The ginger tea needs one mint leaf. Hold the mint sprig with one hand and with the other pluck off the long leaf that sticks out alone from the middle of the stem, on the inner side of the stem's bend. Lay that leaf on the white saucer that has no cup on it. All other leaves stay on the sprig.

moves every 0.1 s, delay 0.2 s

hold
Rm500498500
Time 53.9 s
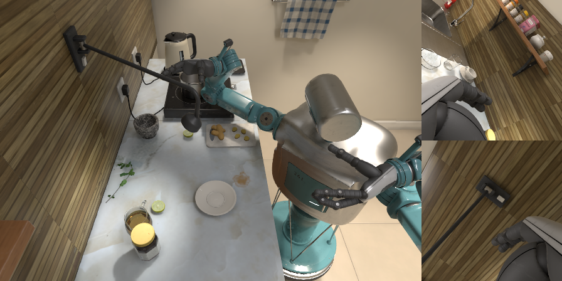C544 R475608432473489404404501527096t515488623i521606624m504606625e499674509 L559613344411497545544472585096t515512623i521394624m504394625e637660300

Ri498500500m500481499
Ri496500500m500456485
Ri495500500m501446462
Rm502460457
Ri498500500m502483470
hold
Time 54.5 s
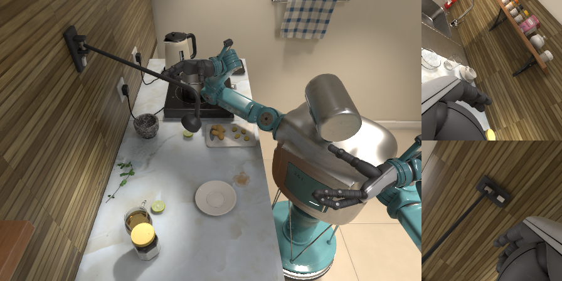C544 R475608432473489404404501527076t515488623i517605624m505552599e499674509 L559614344411497545544472585096t515512623i521394624m504394625e637660300

Rm500499494
Rm500500495
R500498500 L500498500
R501493501e502494501 L501493501e502494501
R502488502e503488503 L502487502e503489503
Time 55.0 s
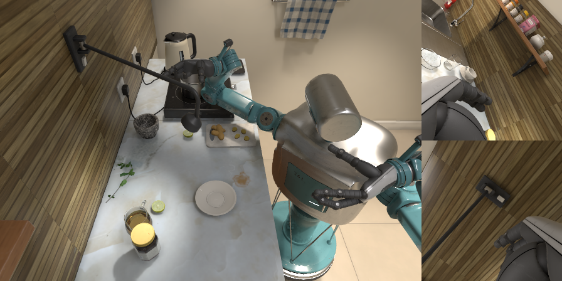C544 R475608432473489404404501527072t515488623i516605624m506543575e499674509 L559613344411497545544472585096t515512623i521394624m504394625e637660300

R503482502e505482504 L502482502e505484505
R502478501e507476506 L501478502e506481506
R501474501499500501500e510470510 L501475501500500500500e505478506
R500475501e512470511 L501475500e503479506
R500479500500500500500e509474509 L500479500e503483505
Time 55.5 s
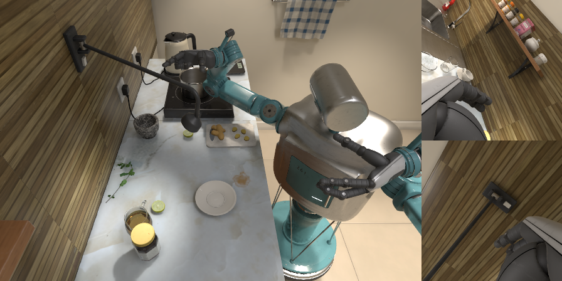C544 R476600432473489404404501527072t515488623i516605624m506544574e502665511 L560605345411497545544472585096t515512623i521394624m504394625e639652302

R500479500e508474508 L500479500e504482505
R500480500e507475507 L500479500e505482505
R500480500e508475507 L500480500e505482505
R499481500e508475507 L499481500e505483504
R499481500e508476507 L500482500e504483504
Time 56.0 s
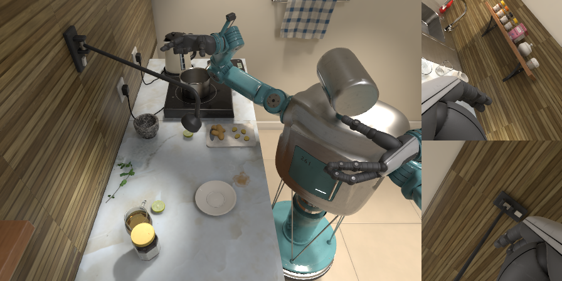C544 R476587433473489404404500527072t515488623i516606624m506544574e507650516 L560592345411497545544472585096t515512623i521394624m504394625e641642305

R500482500e508476507 L500482500e503484504
R500482499e507476507 L500482499e504484504
R500479500e509472507 L499480499e504481504
R500482500e507475506 L500482500e504483504
R500481499e507474506 L500481500e504482504
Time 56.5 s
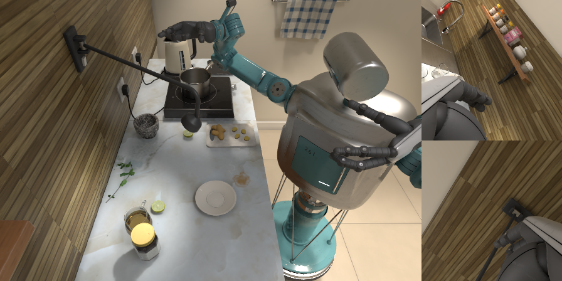C544 R476576433473488404404500527072t515488623i516605624m506544574e511637520 L560582345411497545544472585096t515512623i521394624m504394625e643632307

R499478499e509470507 L499478499e504480504
R499479500e509471506 L499478499e503480504
R500483500e506476505 L499483499e503483503
R499483499e505476504 L499483499e503483503
R499483499e503477503 L499483499e504483503
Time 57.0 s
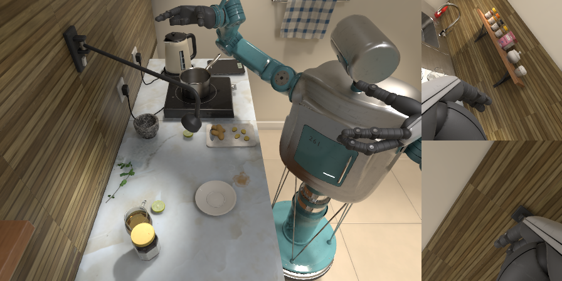C544 R476565432473489404404500527072t515488623i516606624m506544574e516622524 L560571344411497545544472585096t515512623i521394624m504394625e645622310

R499486499501500499500e500483501 L500486499e505485503
R499492499e499490500 L499493499e503491501
R498498498
hold
hold
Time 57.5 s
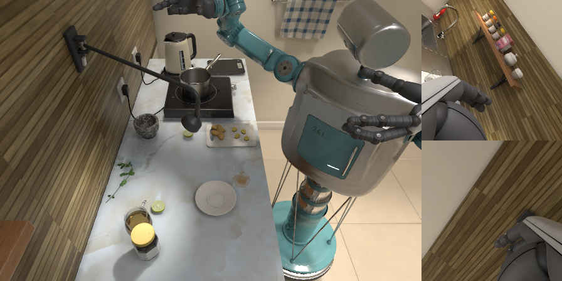C544 R475559432473490404404501527072t515488623i516606624m506544574e517612525 L559565344411497545544472585096t515512623i521394624m504394625e647615311

R501499501
L500499500
R498503500501500500500t500504501i500497501
R494512500504499500500t500509501i500491501
R489522500507498500500t500511501i500489501
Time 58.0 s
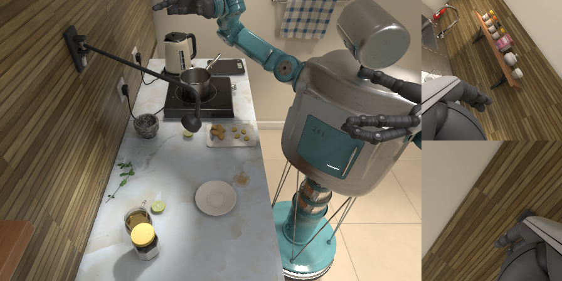C544 R475559432473490404404501527072t515488623i516605624m506544574e517612525 L559565344411497545544472585096t515512623i521394624m504394625e647615311

R484532499510497500500t500512500i500488499
R481539498512496500500t500511495i500487490
R479543497514496500500t500512488i500486483
R478546497515496500500t500511483i500489485
R478547498515496500500t501509487i501491492
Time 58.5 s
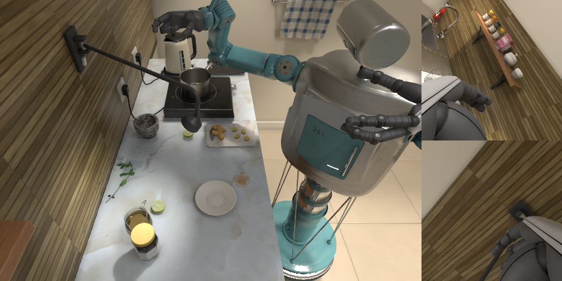C544 R468575431478506403402497522042t515506622i516584619m506544574e507631516 L559565344411497545544472585096t515512623i521394624m504394625e647615311

R478547498515496499500t501511493i501490498
R477547498516496499500t501510498i501489500
R478547498516496500500t501511499i501495500e506511502
R478547497515496500500t501508500i501495500e506508504
R478547497515496500500
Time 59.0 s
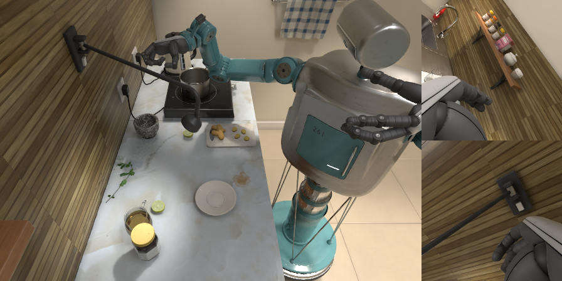C544 R456602430486533407401493512017t517523607i517567608m506544574e507646510 L559565344411497545544472585096t515512623i521394624m504394625e647615311

R478547497515496499500t499495499i500496499
R478547497515496499500t499494500i500499500
R478547497515496500500t500501500
R477547497515496500500t501503500
R477547497515496500500t501505500
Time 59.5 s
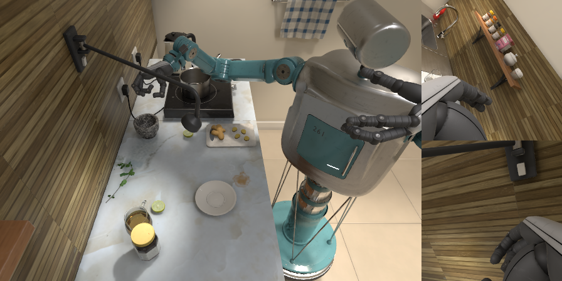C544 R444628429493557418400492502014t517525606i518563608m506543574e509649512 L559565344411497545544472585096t515512623i521394624m504394625e647614311

R478547496515496500500t500503498i500496498
R478547496515496500500t500499500i499500500
R478547496515496500500t500500501i500501500
R478547496515497500500t500501501
R478547496515497500500
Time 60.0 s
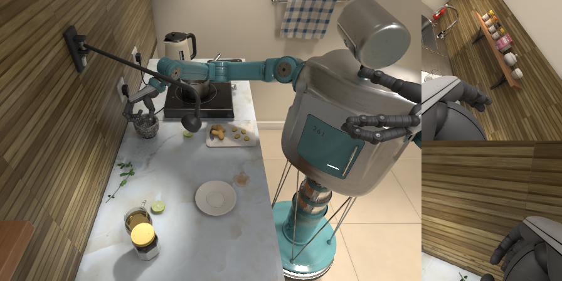C544 R433654427500578437401493492009t518529606i518563607m506543574e506648508 L559565344411497545544472585096t515512623i521394624m504394625e647614311

R478548496515496500500
R478547496515496500500
R479545496514496500500
R482541496513497500500
R485533497510498501500
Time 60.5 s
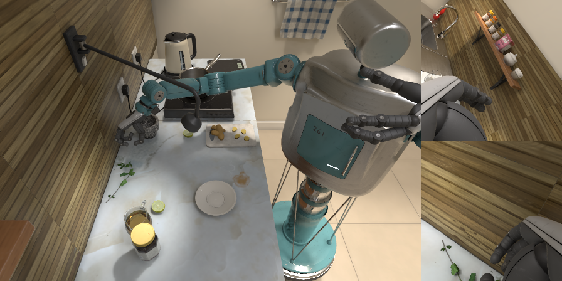C544 R421680426504592461402497483008t518531607i518564608m506543574e501653493 L559565344411497545544472585096t515512623i521394624m504394625e647614311

R489524498507498501500
R494512499504499500500
hold
hold
hold
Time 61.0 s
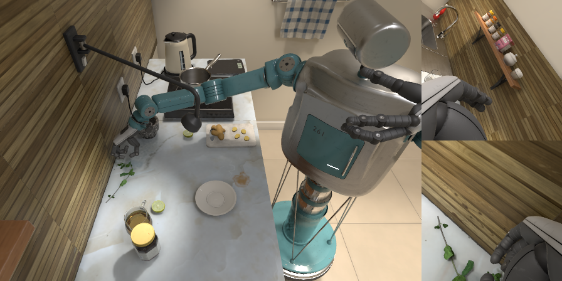C544 R415694425506596474402500478008t518531607i518564608m506543574e499654480 L559565344411497545544472585096t515512623i521394624m504394625e647614311

hold
R501521501500501500500
R501539502
R501539501500501500500 L500500500
R500526500
R501517500
